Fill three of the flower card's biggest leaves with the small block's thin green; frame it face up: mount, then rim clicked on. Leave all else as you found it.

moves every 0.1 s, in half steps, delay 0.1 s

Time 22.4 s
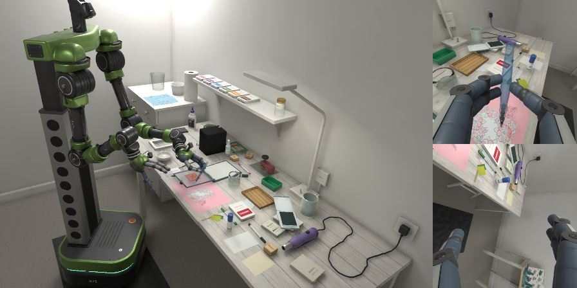C527 R448693537579550464546413480126t500425646i512574647m488574647e345696585 L495710586578541452448499415009t500515645i512489646m488489646e387689673

L533518517501504501500
hold
Li500518491m500518491
hold
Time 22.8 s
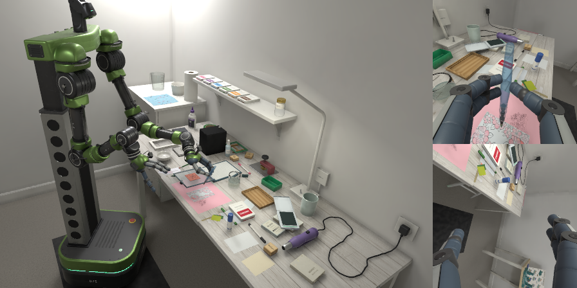C527 R449693537579550464546413480126t500425646i512574647m488574647e345696585 L504714587576542450445500417009t500515645i512489646m488489646e395686671

R499502501
hold
hold
hold
L499500504
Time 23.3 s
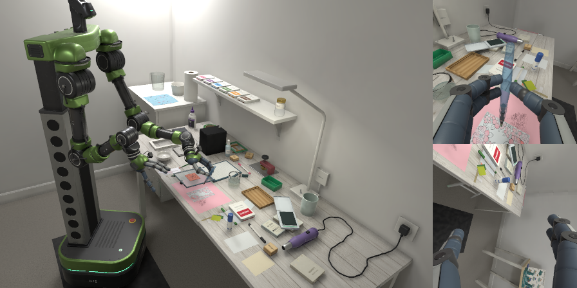C527 R448694537579550464546413480126t500425646i512574647m488574647e345696585 L504714587575543450445500417009t500515645i512489645m488489646e395686671

hold
hold
hold
L489514503
L475530504
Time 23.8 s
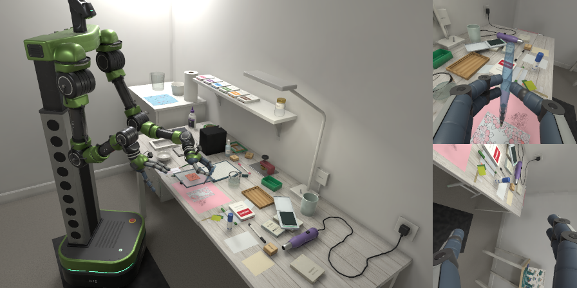C527 R448694537579550464546413480126t500425646i512574647m488574647e345696585 L504714588576543450445500417009t500515645i512489645m488489646e395686671

L457552509
L445566510
L444570512
L452562511499500499500
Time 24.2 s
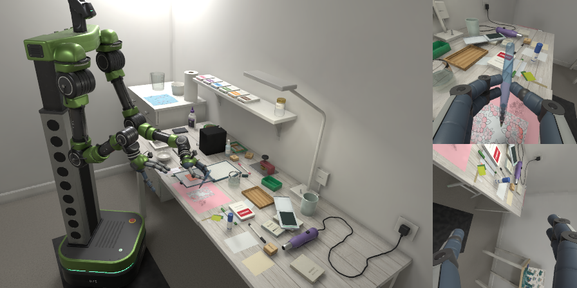C527 R448694537579550464546413480126t500425646i512574647m488574647e345696585 L497723589576543450445500417009t500515645i512489645m488489646e390688673

L468548512
L481534510
L490518508
L495510506
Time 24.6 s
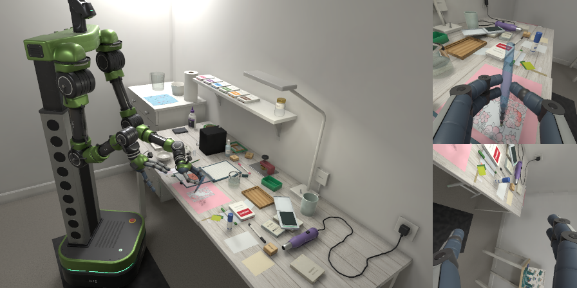C527 R448693537579550464546413480126t500425646i512574647m488574647e345696585 L491730590576542450445500417009t500515645i512489645m488489646e385690675

L496504504
L495502503
L494500500
L496500496
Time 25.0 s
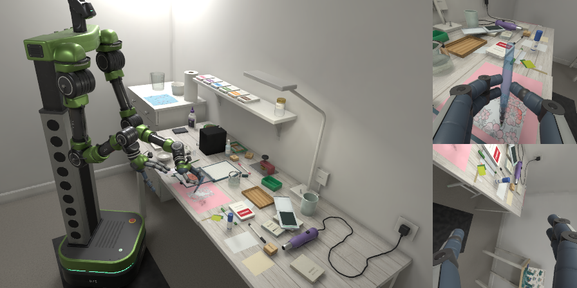C527 R448694537579550464546413480126t500425646i512574647m488574647e345696585 L491732591576542450445500417009t500515645i512489645m488489646e385690675

L500500494
L503500494
L503500497
L503500500
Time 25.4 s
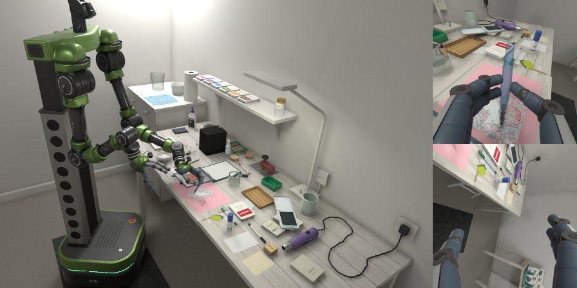C527 R448694537579550464546413480126t500425646i512574647m488574647e345696585 L491732590576542450445500417009t500515645i512489645m488489646e385690675

hold
hold
hold
L500500506
L502500510
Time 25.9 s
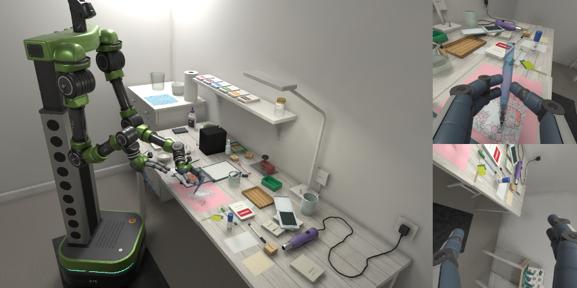C527 R448694537579550464546413480126t500425646i512574647m488574647e345696585 L491731590576542450445500417009t500515645i512489645m488489646e385690675

hold
L498502509
L492502506
L490502505
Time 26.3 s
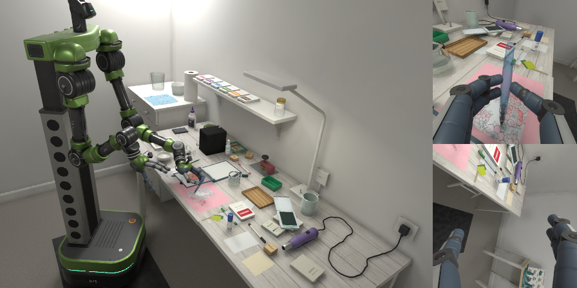C527 R448694537579550464546413480126t500425646i512574647m488574647e345696585 L492731591576542450445500417009t500515645i512489645m488489646e385690675

L490500502
L492500500
L494500497
L497500495
